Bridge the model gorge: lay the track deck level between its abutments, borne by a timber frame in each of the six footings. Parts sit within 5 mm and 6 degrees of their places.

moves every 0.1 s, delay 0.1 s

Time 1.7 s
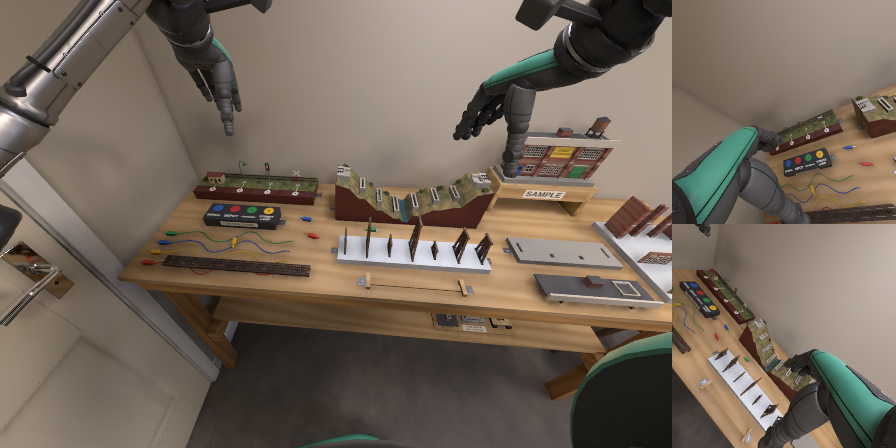C543 R559543338500600500481500598096t515488623i521606624m504606625r487607622l472604602e626521262 L457543372500600500520500402096t515512623i521394624m504394625r487393622l472396602e417536288 E488542

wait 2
Li501500500r500511501l500502501
Li502500500m501500500r500542494l502524507
Lm502500500r502564467l506554496
Li502500500r503552448l507561468
Lr502524456l504538454
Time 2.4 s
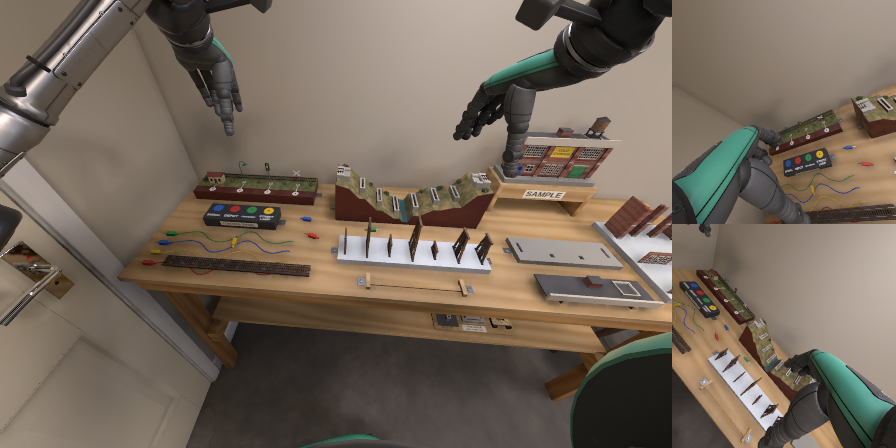C543 R559543338500600500481500598096t515488623i521606624m504606625r487607622l472604602e626521262 L457543372500600500520500402096t515512623i523395624m505394625r488436614l474422609e417536288 E488542

Ll502512463
Lr500500495l500500483
Lr500499495l501500494
Lr500499496 B501497498
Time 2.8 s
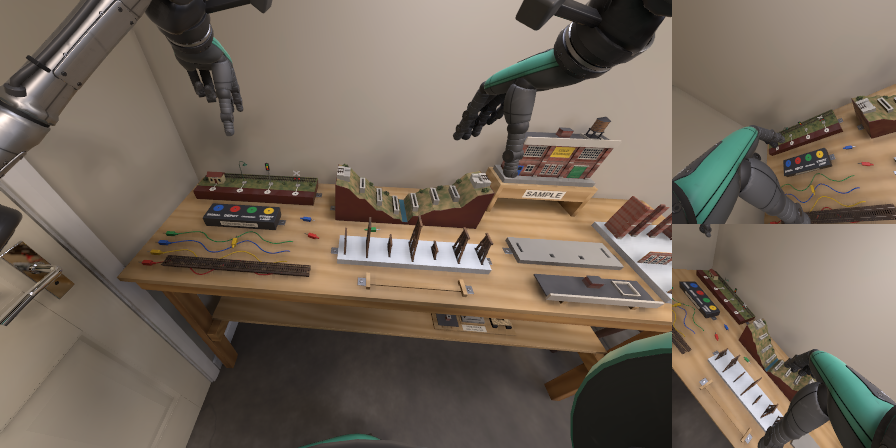C543 R559543338500600500481500598096t515488623i521606624m504606625r487607622l472604602e626521262 L457543372500600500520500402096t515512623i524395624m506394625r490460570l478461562e417536288 E488542

B504489493
Lr500500499 B509478487
B513466481
B516456475
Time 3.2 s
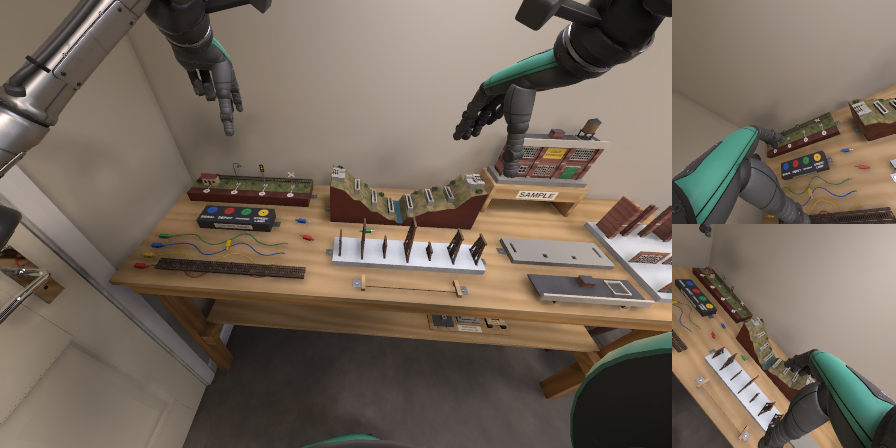C542 R560542339500600500481500598096t515488623i521606624m504606625r487607622l472604602e629521263 L457543372500600500520500402096t515512623i524395624m506394625r490460567l479461559e419536289 E488542

B519448470
B521443467
B522440465
B522438463
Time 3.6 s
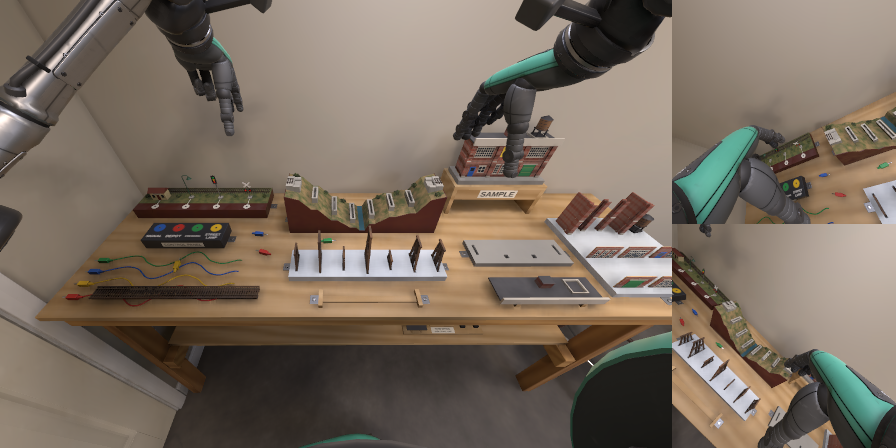C543 R559543338500600499481500598096t515488623i521606624m504606625r487607622l472604602e626520262 L457543372500600500520500402096t515512623i524395624m506394625r490460567l479461559e417536288 E488542

B522439463
B521441466
B520446469
B518453473
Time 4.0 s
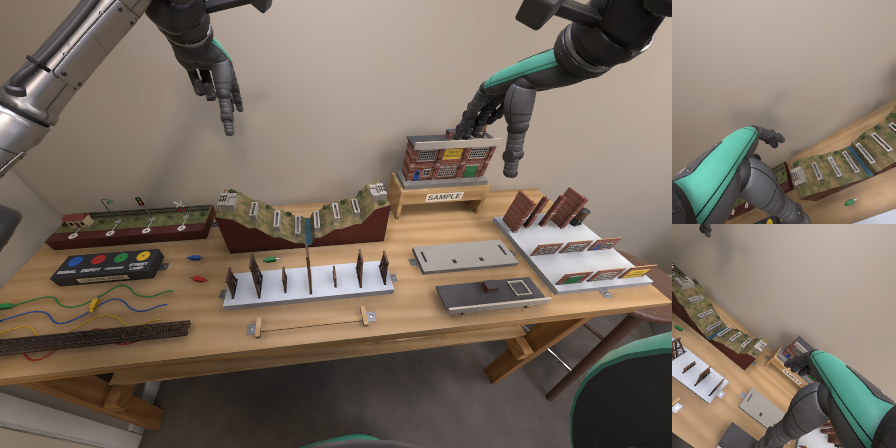C543 R559543338499600499481500598096t515488623i521606624m504606625r487607622l472604602e626521261 L457543372500600500520500402096t515512623i524395624m506394625r490460567l479461559e417536287 E488542

B514463477
L495499497 B510473483
B506484490
hold
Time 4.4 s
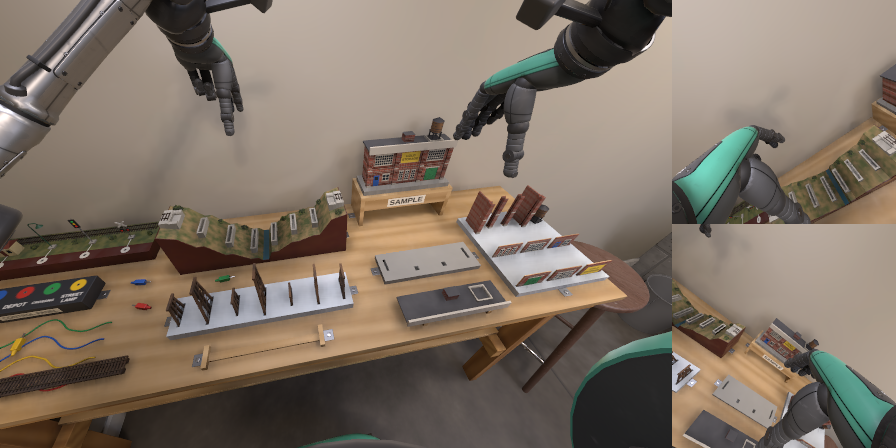C543 R559544338499600499481501598096t515488623i521606624m504606625r487607622l472604602e625521261 L457543372499600499520500402096t515512623i524395624m506394625r490460567l479461559e416536287 E488542

hold
hold
hold
hold
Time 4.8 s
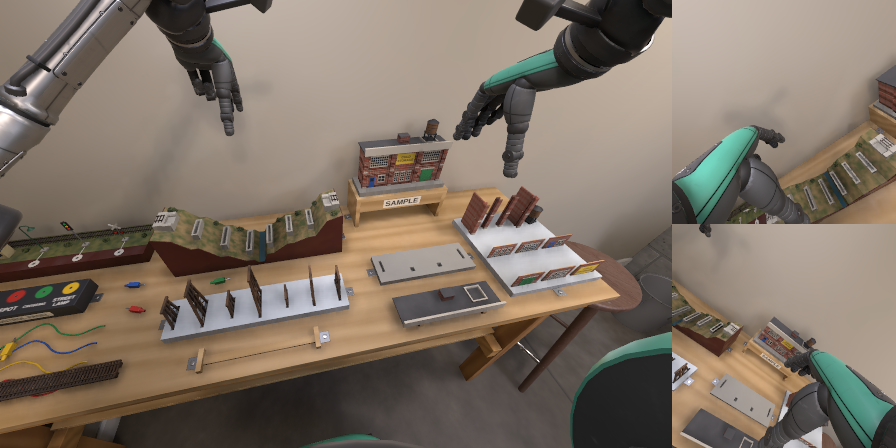C543 R559543339500600500481500598096t515488623i521606624m504606625r487607622l472604602e627521262 L457543372500600500520500402096t515512623i524395624m506394625r490460567l479461559e418536288 E488542

hold
hold
R499499499
hold
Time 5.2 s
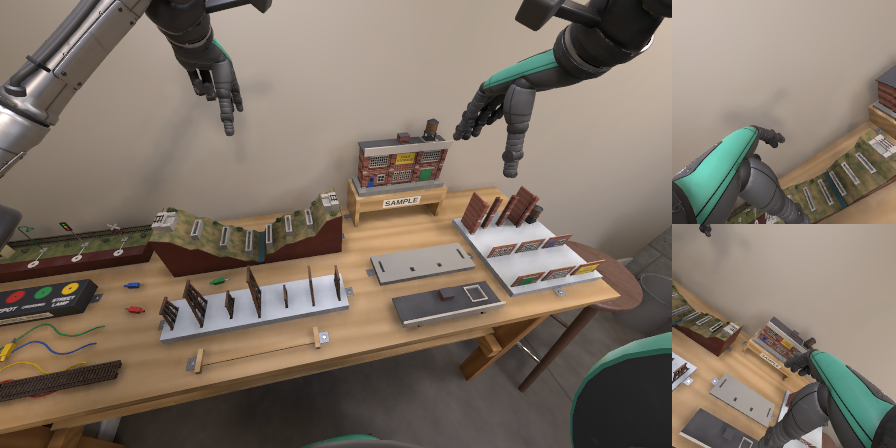C543 R559543339499600499481500598096t515488623i521606624m504606625r487607622l472604602e626521262 L457543372500600500520500402096t515512623i524395624m506394625r490460567l479461559e417536288 E488542

hold
E504500
E523503
E554506
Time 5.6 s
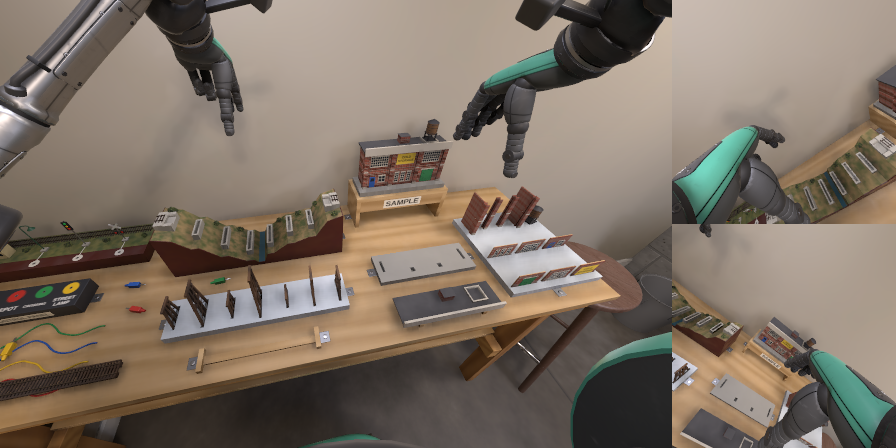C543 R560543338500600500481500598096t515488623i521606624m504606625r487607622l472604602e627520262 L457543372500600500519500402096t515512623i524395624m506394625r490460567l479461559e418536288 E488542

E587510
E607512
E609513
E591511
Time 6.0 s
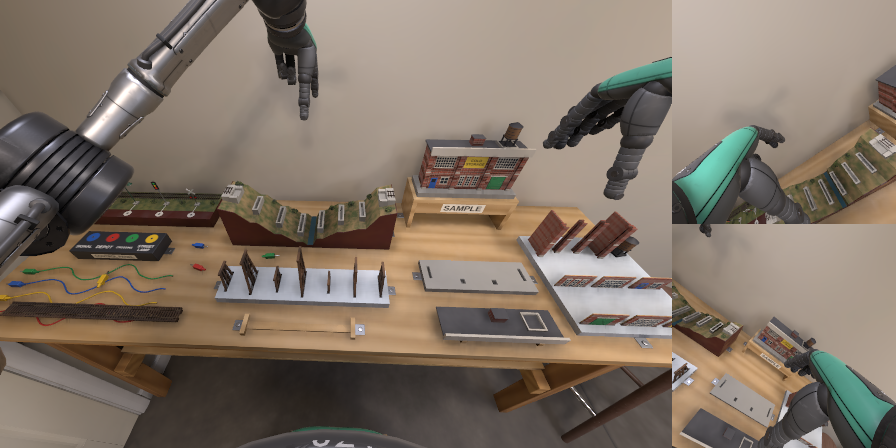C545 R589542317499600500510500599096t515488623i521606624m504606625r487607622l472604602e630520224 L500542380500600500490500401096t515512623i524395624m506394625r490460567l479461559e438535311 E505544

E558507
hold
hold
hold
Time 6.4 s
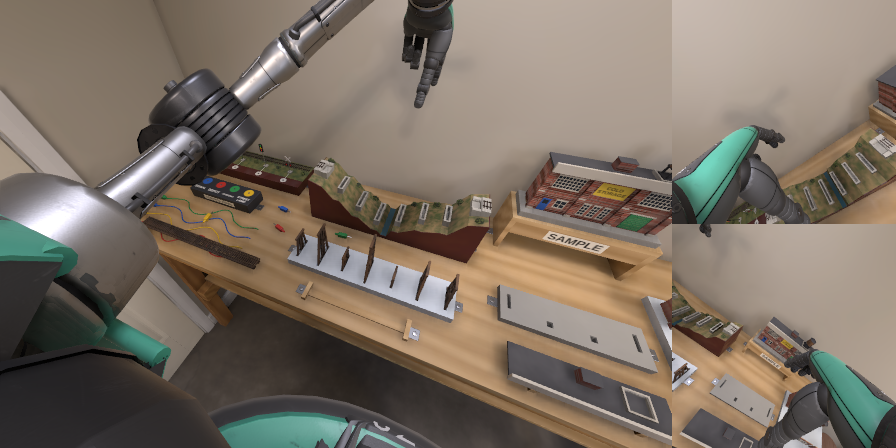C547 R611542287499600500541500591096t515488623i521606624m504606625r487607622l472604602e622519186 L547542374500600500460500409096t515512623i524395624m506394625r490460567l479461559e466535328 E523546

hold
hold
hold
L497503498501503500500t500497501i500506501m500503500
L493507496501507500500t500492501i500511501m500508500
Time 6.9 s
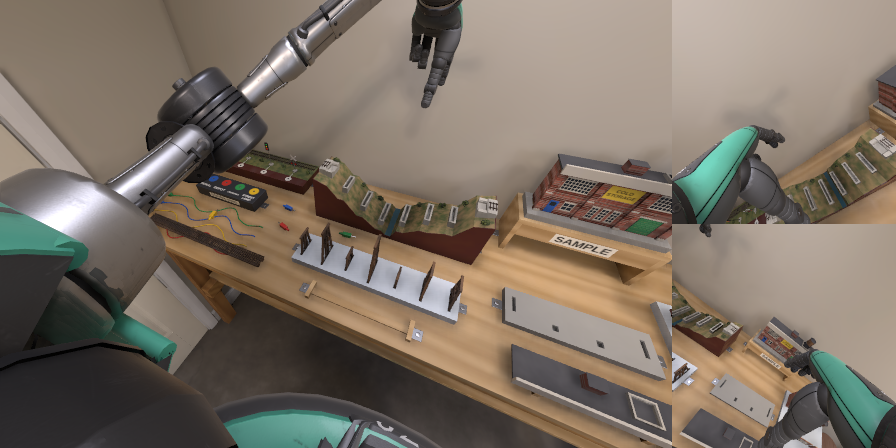C547 R612542286499600500542500591096t515488623i521606624m504606625r487607622l472604602e622519185 L548542373500600500458500409096t515512623i524395624m506394625r490460567l479461559e467535328 E524546

L486514493502512501500t500488501i500514501m500512500
L480519490503517501500t500489500i500512500m500512500
L476524487504521501500t500489500i500511500m500512500
L474525486504523501500t500487500i500511500m500512500
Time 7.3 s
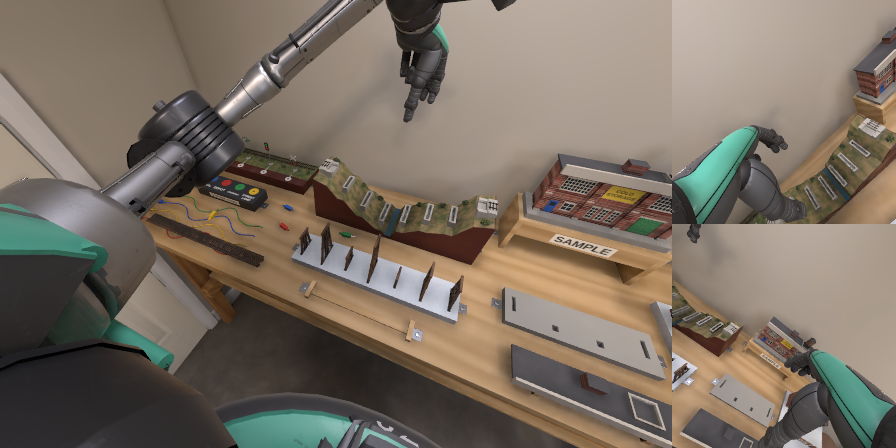C547 R612542286499600500542500591096t515488623i521606624m504606625r487607622l472604602e622519185 L542548370499600504441503420075t515499624i524411626m506407625r490460567l479461559e458541329 E524546

L474526486504523502500t500486500i500511500m500512500
L474526487503523502500t500488500i500512500m500512500
L475526486503523502500t500489500i500512500m500512500
L475525486504523502500t500490500i500513500m500512500
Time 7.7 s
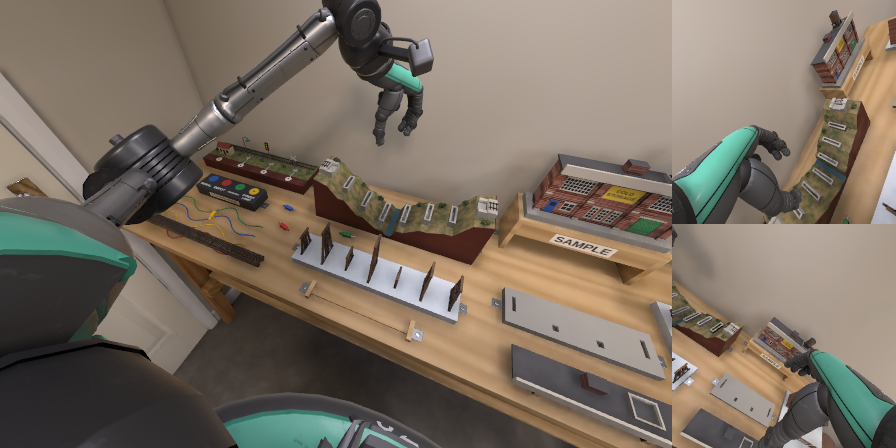C547 R612542286499600500542500591096t515488623i521606624m504606625r487607622l472604602e622519185 L530560364499599511417505445045t515484624i524425626m506422625r490460567l479461559e440550326 E524546

L474526487504523502500t500491500i500506500m501512500
L473526487503523501500t500490500i500506500m501505500
L474526487503524501500t500497500m500505500
L474526487504524502500t500496500e468499482
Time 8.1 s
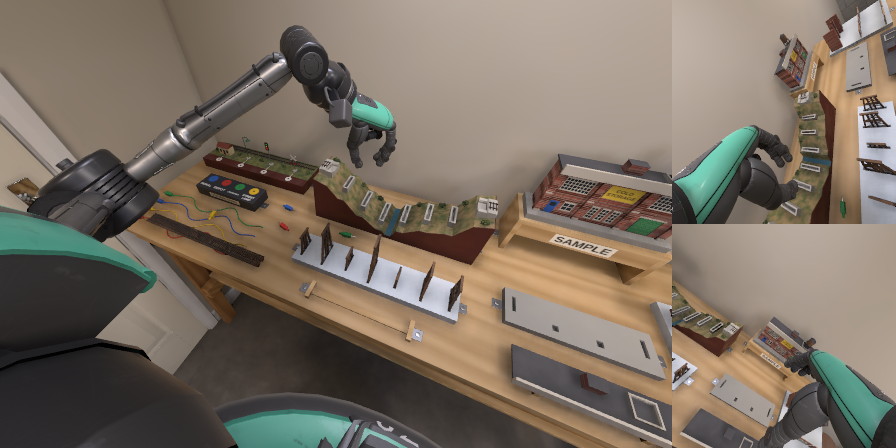C547 R612542286499600500542500591096t515488623i521606624m504606625r487607622l472604602e622519185 L519571359502599516403506477023t515473624i524435626m507434625r490460566l479461559e424555319 E524546

L474526487504523502500t500498499i500502499m500502499
L474527486504523502500t501491498i499504498m500505498r500500498l500500499
L473529486503523502500t500499500i500500499m500501500r500500499l500499500
L473531487503523502500t500496499i500502500m500502500r500500499l500500499
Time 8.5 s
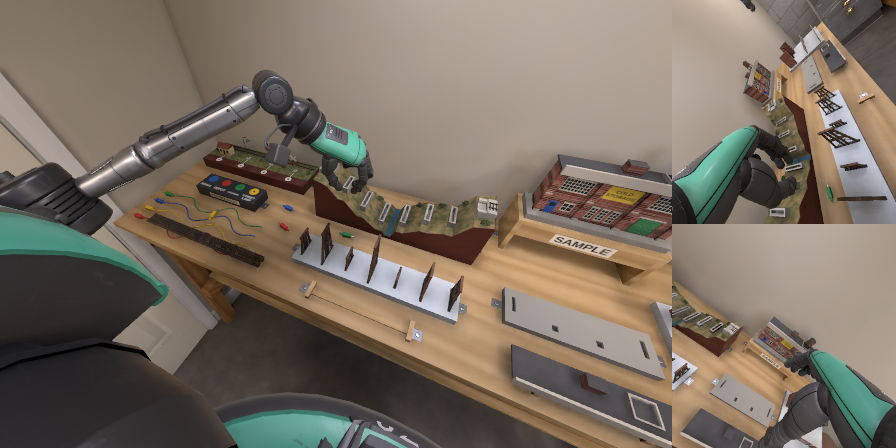C547 R612542286499600500542500591096t515488623i521606624m504606625r487607622l472604602e622519185 L508583353506598521401503511014t516468623i523439624m506438624r490460566l479461559e411555312 E524546

L477531489504522501500t500493498i499503500m500503499r500500497l500500498
L482530491504520501500t499502501i500498501m500499501r500500501l500500501
L488526494502513501500m500498501
L494522497m500497501r500500502
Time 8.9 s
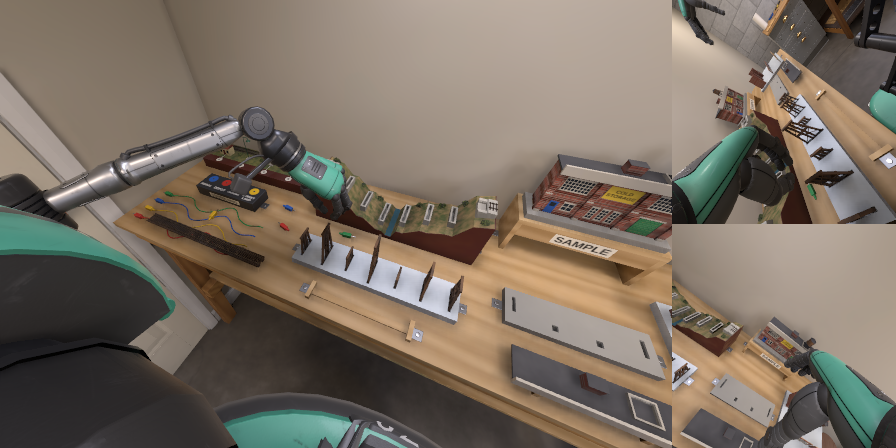C547 R612542286499600500542500591096t515488623i521606624m504606625r487607622l472604602e622519185 L499596349511596524409501541011t515466623i523439625m506439625r490460565l478461559e404554305 E524546

L498516499
L499509500
L500503500
hold
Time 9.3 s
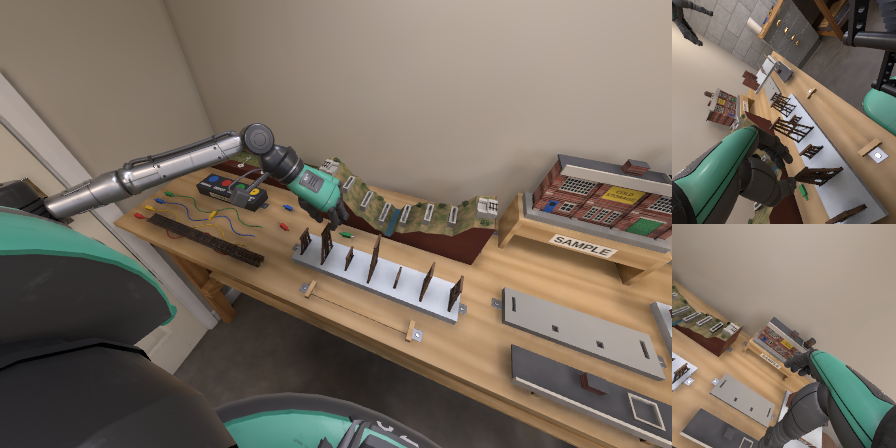C547 R612542286499600500542500591096t515488623i521606624m504606625r487607622l472604602e622519185 L498601348511597523409500542018t514470625i524437625m506437625r490460566l478461560e403555304 E524546

hold
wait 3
L499505500
L499510500
L499516500500500501500
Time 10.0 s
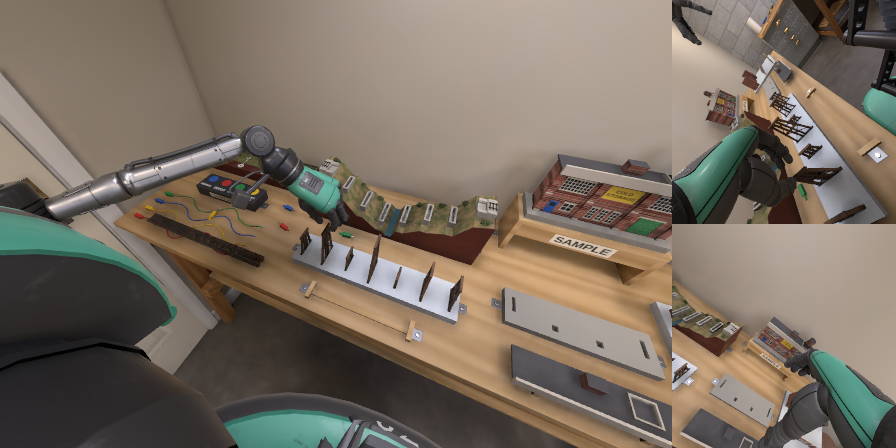C547 R612542286499600500542500591096t515488623i521606624m504606625r487607622l472604602e622519185 L498603348511597523409500542018t514470625i524437625m506437625r490460566l478461560e403555304 E524546

L499519500t501498500i500502500m500502500
L499516500t501494499r500500499l501500499
L499510500t500498500r501500500l501500500
L500504500r501500500
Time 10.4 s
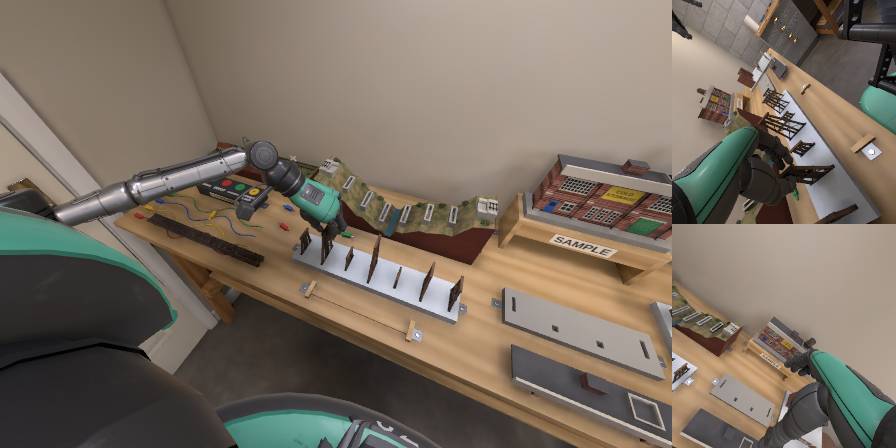C547 R612542286499600500542500591096t515488623i521606624m504606625r487607622l472604602e622519185 L498610348511597523409500542013t515467624i524439625m506439625r490460566l479461559e403557303 E524546

L500501500r500500501
Lt500501500r499500500
Lt500497500i500503500m500503500
Lt500494500i500505500m500505500
Li500505500m500505500
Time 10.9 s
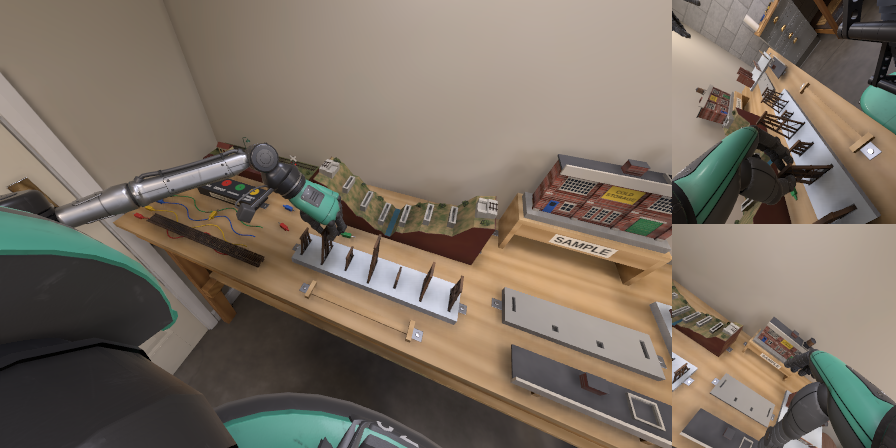C547 R612542286499600500542500591096t515488623i521606624m504606625r487607622l472604602e622519185 L498610348510597523409500542011t515466625i524440626m506440625r490460566l479461560e404558303 E524546

Lt500495500i500506500m500505500
Lt500495500i500506500m500505500
Lt500499500m500501500
Lt501493497i499502498m500502498r500500499l500500499
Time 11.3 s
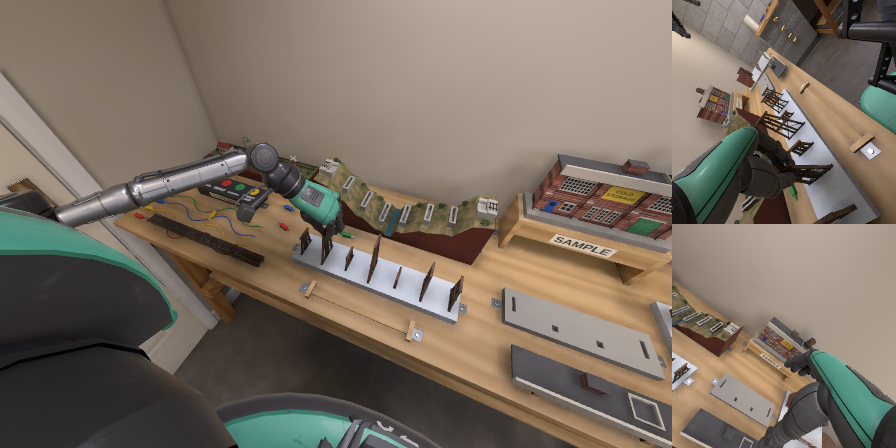C547 R612542286499600500542500591096t515488623i521606624m504606625r487607622l472604602e622519185 L498610348511597523409500542002t515462625i524446626m506445626r490460566l479461560e404558303 E524546

Lt502487495i498504497m499504497r500500497l500500497
Lt502483494i498505497m499506497
L500499500t502486494r500500497
L500496500t502486495i499507498r500500497l501499498
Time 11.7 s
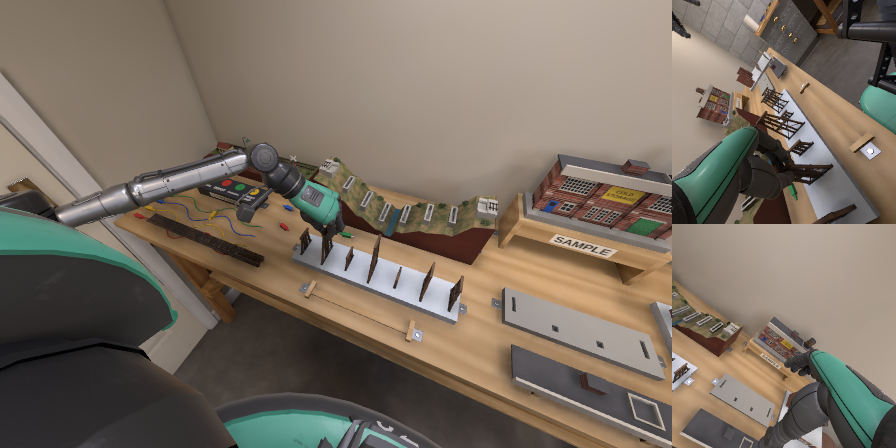C547 R612542286499600500542500591096t515488623i521606624m504606625r487607622l472604602e622519185 L498610348510597523409500542000t514460624i523445625m506445625r490460563l479461557e404558303 E524546

L500490500l501499498
L501484500t502487496m500507497r500500497l501499498
L504473503i498507497r500500497l500500498
L510465508
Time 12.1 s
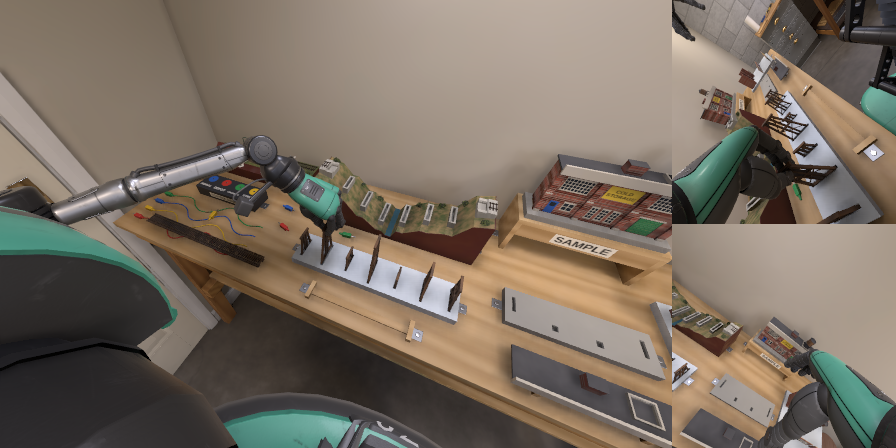C547 R612542286499600500542500591096t515488623i521606624m504606625r487607622l472604602e622519185 L498605348510597523409500542000t514460624i524446626m506445625r490460560l479460555e403557304 E524546

L522468517501500498500r500499497l500500498
L533477526502500497500
L539487531502501497500e541511526
L542492533502500498500m500506497r500499499l500499498
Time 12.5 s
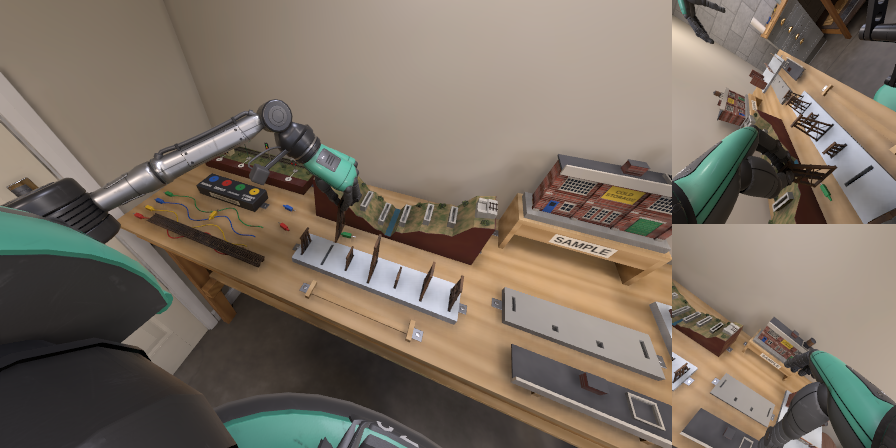C547 R612542286499600500542500591096t515488623i521606624m504606625r487607622l472604602e622519185 L509593357513596525409502542000t514460624i523446625m506446625r490459557l479460553e412559310 E524546

L543495534503500497500
L543496533503500497500
L542499533503500497500t503486495r499499499
L540503532503500497500
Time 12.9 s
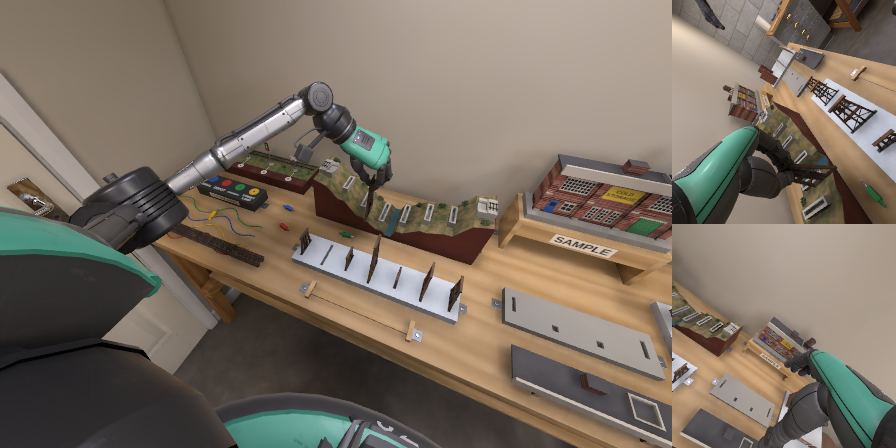C547 R612542286499600500542500591096t515488623i521606624m504606625r487607622l472604602e622519185 L527591371517595527410504543000t514460624i523446625m507446625r490458557l478459551e432562320 E524546

L531511525
L520518516502499498500
L509517508
L501512503
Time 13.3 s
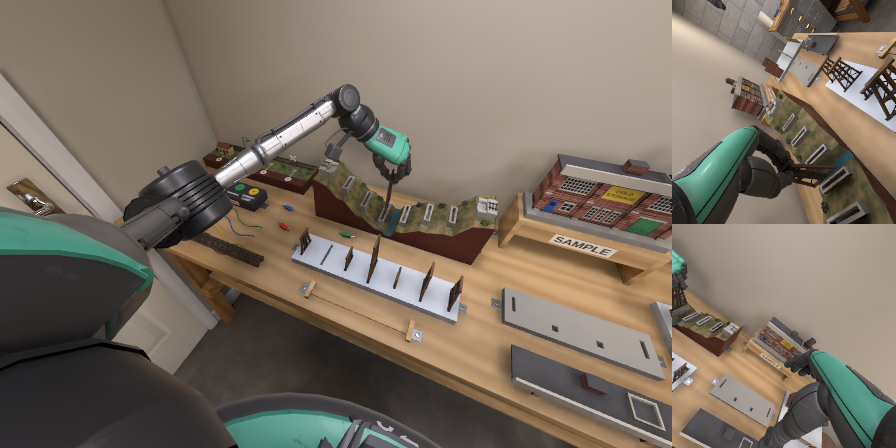C547 R612542286499600500542500591096t515488623i521606624m504606625r487607622l472604602e621519185 L539596380519594529410505543000t515460624i523445625m507446625r490458556l478459551e449562323 E524546

L498506500
hold
hold
hold
hold
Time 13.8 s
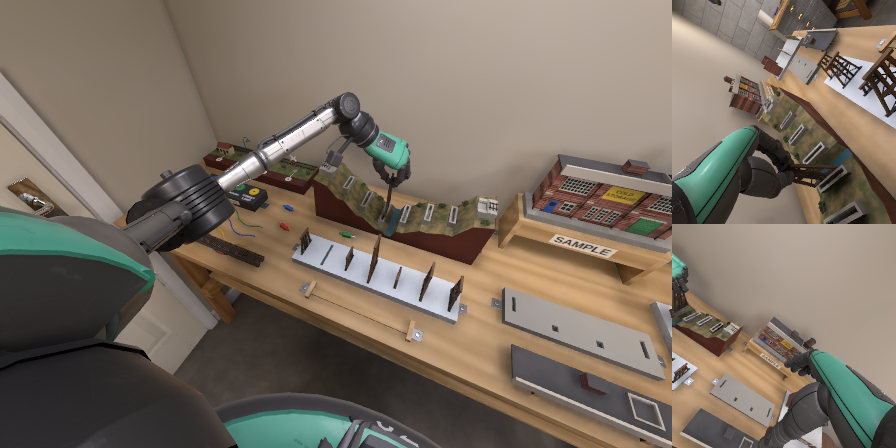C547 R612542286499600500542500591096t515488623i521606624m504606625r487607622l472604602e622519185 L539599380520593530410505543000t515460624i523445625m507446625r490458556l478459551e449563323 E524546

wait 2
L500500500501502500500
L499501501501504500500
L499502501501504501500
L498502501501505501500
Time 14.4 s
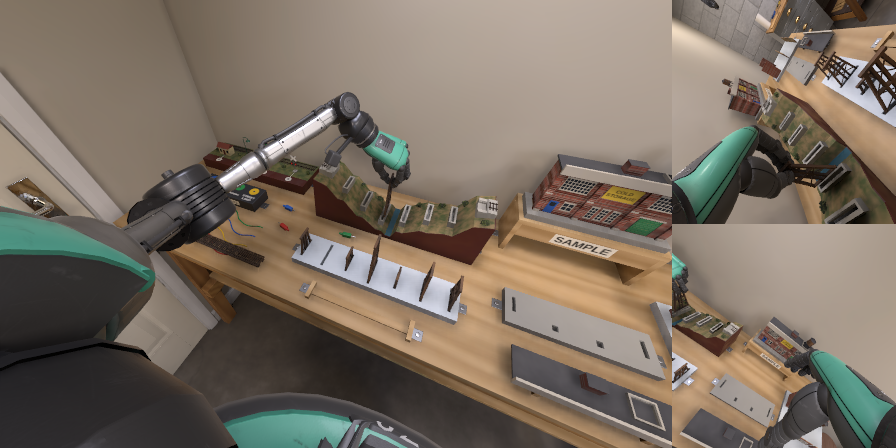C547 R612542286499600500542500591096t515488623i521606624m504606625r487607622l472604602e622519185 L539599381521593530411505546000t515460624i523445625m507446625r490458556l478459551e450563323 E524546

L499503501
L499503500500502500500
L500504499
L500504500
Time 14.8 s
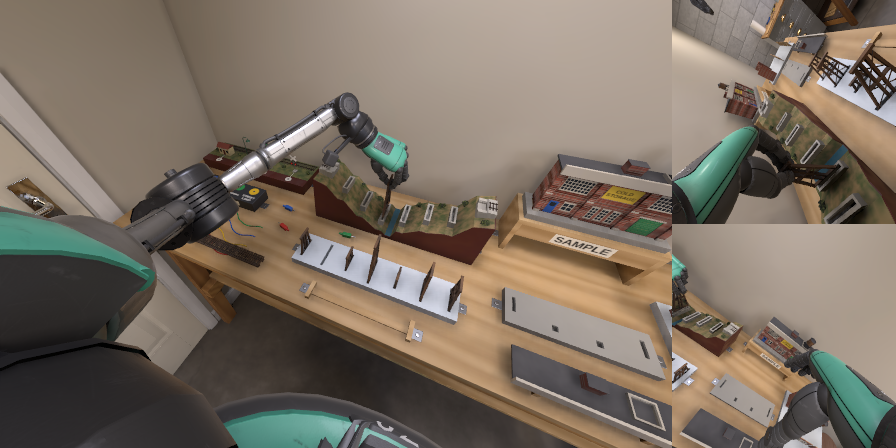C547 R612542286499600500542500591096t515488623i521606624m504606625r487607622l472604602e622519185 L539600381521593530413504550000t515460624i523445625m507446625r490458556l478459551e451563323 E524546

L499505499
L499504498
L499504499
L500504501498500501500
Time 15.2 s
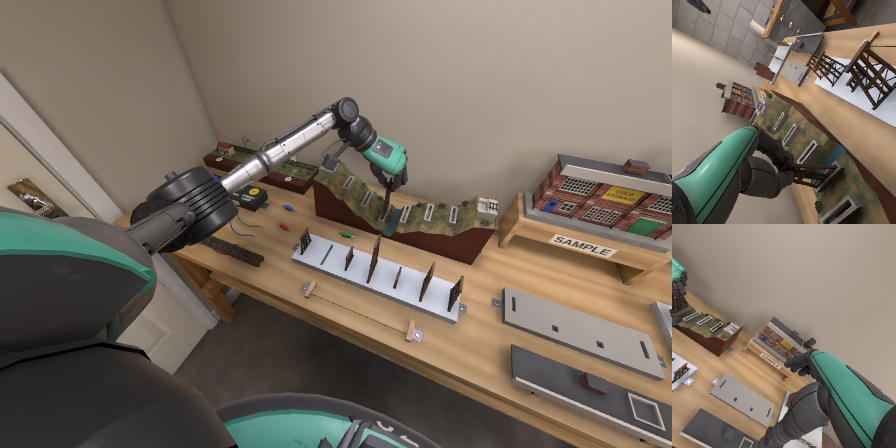C547 R612542286499600500542500591096t515488623i521606624m504606625r487607622l472604602e622519185 L538602380521593530413504550000t515460624i523445625m507446625r490458556l478459551e451564322 E524546

L501504503497500502500
L503503504496500502500
L503503505496500502500
L502503505496500502500
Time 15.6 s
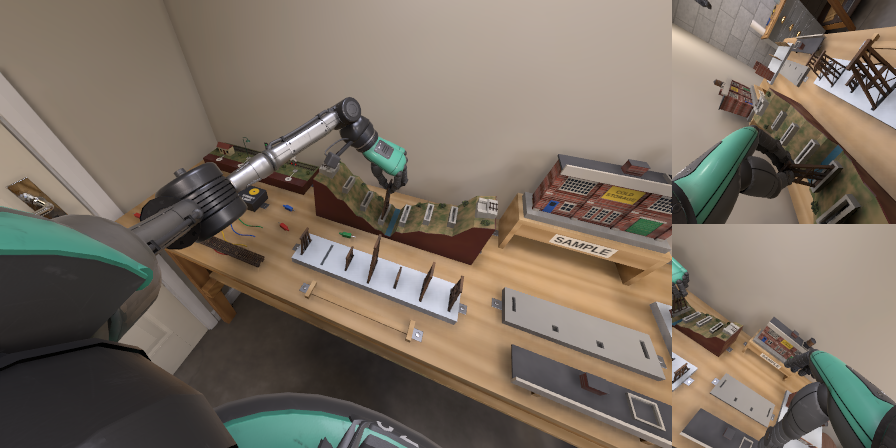C547 R612542286499600500542500591096t515488623i521606624m504606625r487607622l472604602e622519185 L539604381519595525413504550000t515460624i523445625m507446625r490458556l478459551e454563323 E524546

L502503504497500502500
L501503502498500501500t501491496i500505498m499504498r500499500
hold
L500501500t501491497
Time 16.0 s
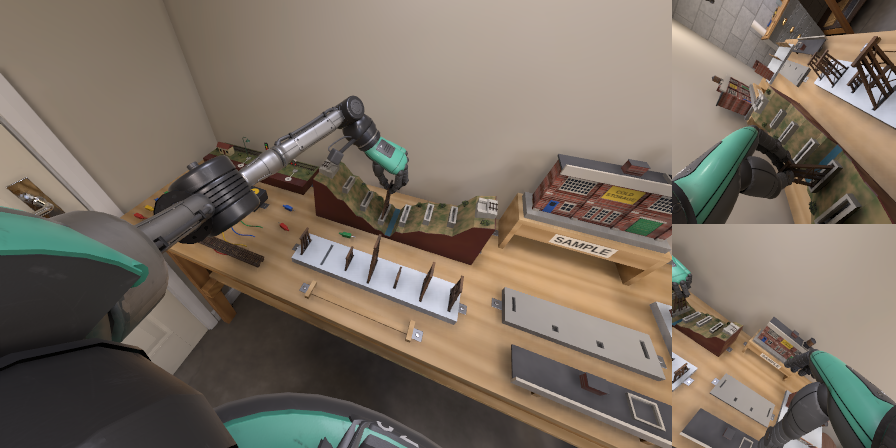C547 R612542286499600500542500591096t515488623i521606624m504606625r487607622l472604602e622519185 L540606383517596522413504549000t515460624i524445625m507446625r490457556l478459551e460560324 E524546

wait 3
L499500500t501495498i499502499m500502499
L499499500t500500499i500501500m500501500
L500499500t500501500i500499500m500499500
L500497500t500502500i500498500m500498500
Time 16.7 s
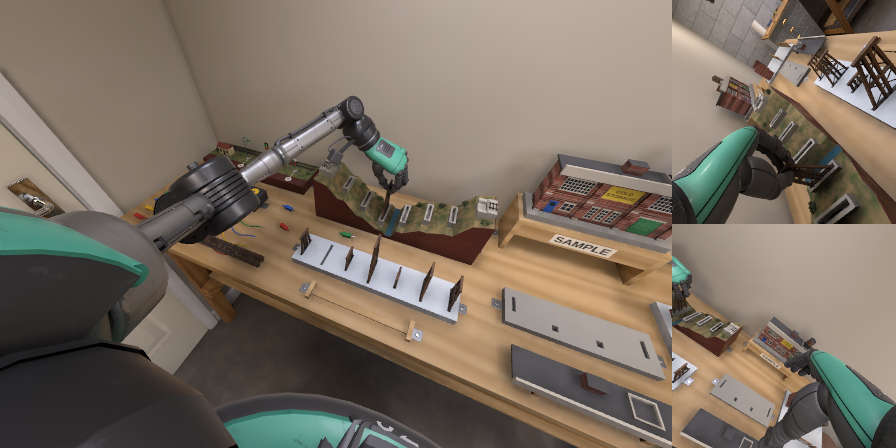C547 R612542286499600500542500591096t515488623i521606624m504606625r487607622l472604602e622519185 L539606383517596522413504549001t515461624i524445625m506445625r490457556l478459551e460560324 E524546

L500492500t500502500i500497500m500497500
L500486498t500502500i500497500m500497500
L503482490500499500500t500506500i500494500m500494500r500502503l500501503
L505482479r500503504
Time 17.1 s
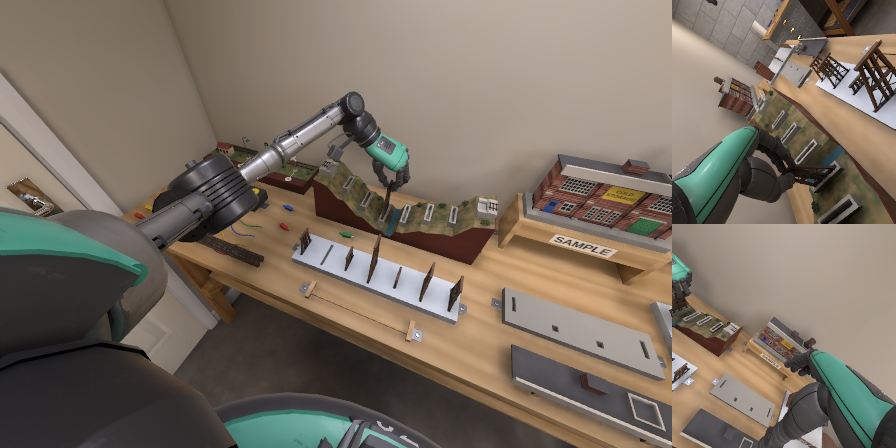C547 R612542286499600500542500591096t515488623i521606624m504606625r487607622l472604602e622519185 L540603382517596522413504549006t515464624i524442625m506443625r490457556l478459551e459560324 E524546

L509489463500499501500m500496500r500502506l501502506e477507497
L511498452500498501500l501501504
L513504446499498501500i499499500l500500502
L514507445499498501500r500500502l500500502
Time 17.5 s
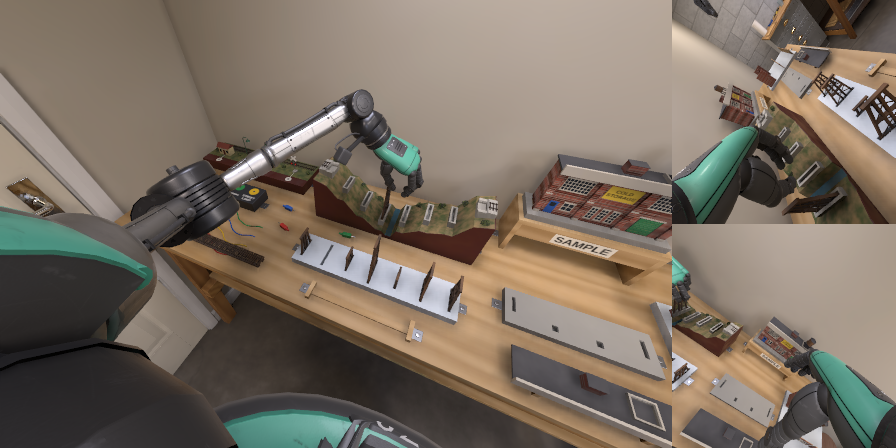C547 R612542286499600500542500591096t515488623i521606624m504606625r487607622l472604602e622519185 L543598368515596523412503547016t515469624i524437625m506437625r490460562l479461556e450563323 E524546

L514507446500498501500r500500502l501501502
L513507446500498501500l501501503
L513507446r500500502
L513508447499499501500
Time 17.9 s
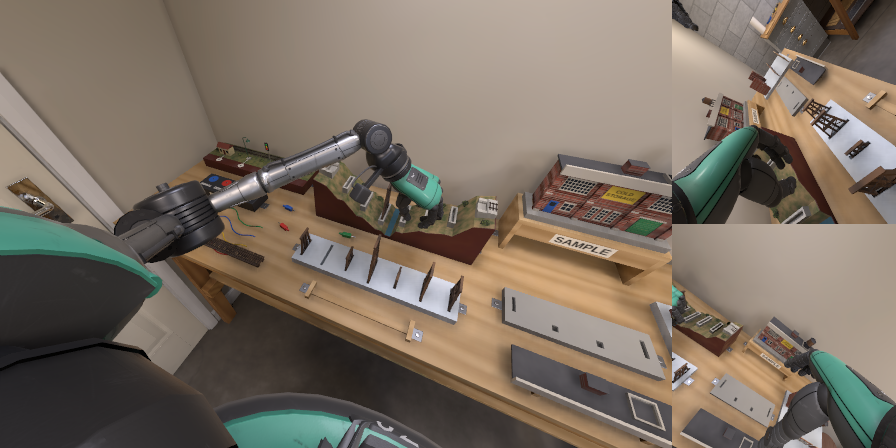C547 R612542286499600500542500591096t515488623i521606624m504606625r487607622l472604602e622519185 L548601345513596523410501544017t515469624i523437625m506437625r490460564l479461559e445568319 E524546

L512509454499499501500
L510509462500499501500
L506509476500499501500
L503507489
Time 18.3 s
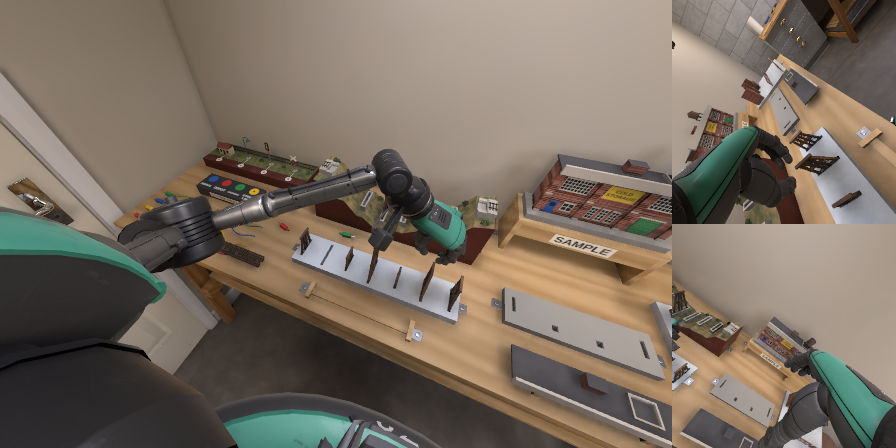C547 R612542286499600500542500591096t515488623i521606624m504606625r487607622l472604602e622519185 L553605325511597523410500543017t515469624i523437625m506437625r490460566l479461560e445573317 E524546

hold
L500501499
hold
hold
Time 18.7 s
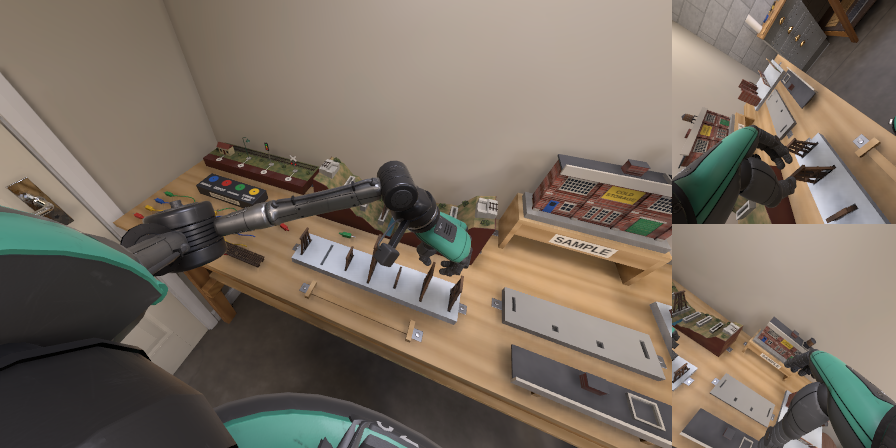C547 R612542286499600500542500591096t515488623i521606624m504606625r487607622l472604602e622519185 L554607322511597523409500542017t515469624i523437625m506437625r490460566l479461560e446574316 E524546

hold
L499504501
L499509501
L499514500
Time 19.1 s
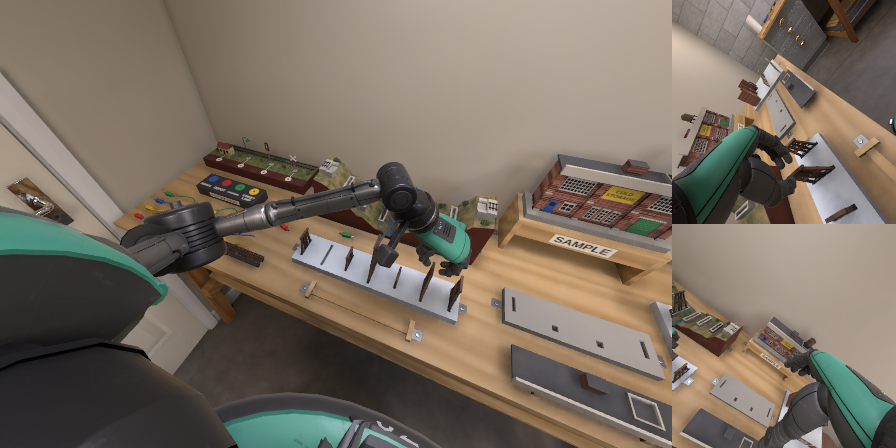C547 R612542286499600500542500591096t515488623i521606624m504606625r487607622l472604602e622519185 L553608322511597523409500543017t515469624i523437625m506437625r490460566l479461560e446574316 E524546

L499515500t500498500i500502500m500502500
L499512500t500497500m500501500
L500508500t500499500m500501500
L500504500t500497499i500502499m500502499
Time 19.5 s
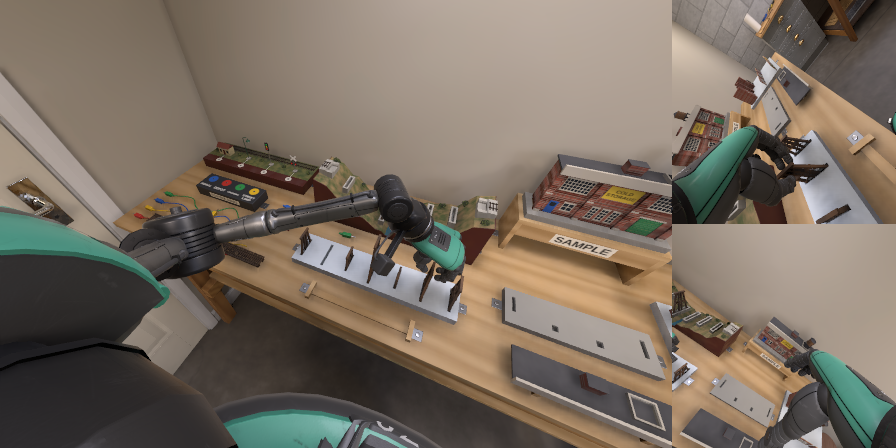C547 R612542286499600500542500591096t515488623i521606624m504606625r487607622l472604602e622519185 L553613322511597523410500543014t515467624i523438625m506438625r490460566l479461560e445576315 E524546

Lt500501500i500501500m500501500
hold
L500500500t500500501i500501501m500501501
Lt500497500i500504500m500504500
Lt500496500i500505500m500505500
